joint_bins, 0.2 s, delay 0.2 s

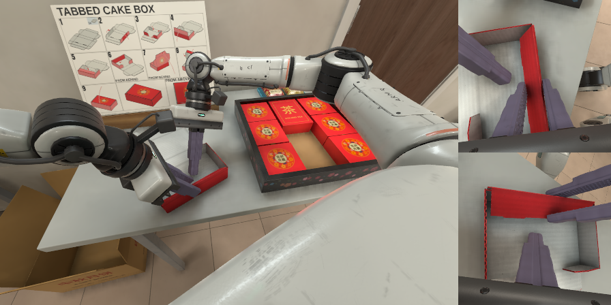R joints 87 37 -91 83 -57 87 -134, 427 -104 18, -40 40 -82, 12 91 39, 0. L joints 111 18 -109 112 -78 47 3, 370 -75 36, 4 -43 -90, -100 -7 -1, 26. Torso joints 233. Base. Head -32 48. Camera 135 -41 401, 57 -35 -74, -53 -85 0

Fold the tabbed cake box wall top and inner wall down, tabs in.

128 128 128 128 128 128 128 0 132 126 125 130 128 125 132 0 128 128 128 128 128 128
